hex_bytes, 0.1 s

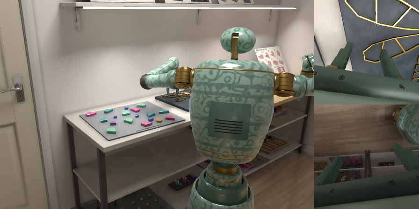R 840 486 1557, 0 100 0, -70 0 -71, 110. L 111 568 1897, 0 100 1, 93 0 37, 59. Base. Camera 638, 0 32 95, 100 0 0

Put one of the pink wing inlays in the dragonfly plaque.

8008008008008008000007D56DB7FD8017FF87777C800800800
